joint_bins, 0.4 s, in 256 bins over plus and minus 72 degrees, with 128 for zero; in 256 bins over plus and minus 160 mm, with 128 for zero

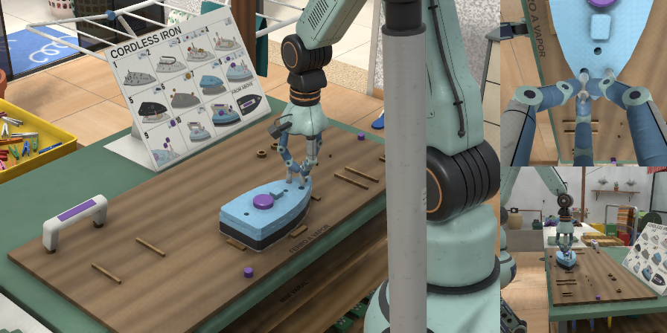R joints 15 9 128 3 36 14, 338 -95 123, -1 0 -100, 85 -52 0, 7, tips 0 -12 146, 10 6 146, -10 6 146. Torso joints 281. Base. Camera -476 990 912, 57 -65 -50, -75 -66 0

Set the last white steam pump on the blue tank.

128 131 126 128 129 128 0 128 128 128 128 128 128 128 128 128 128 128 128 128
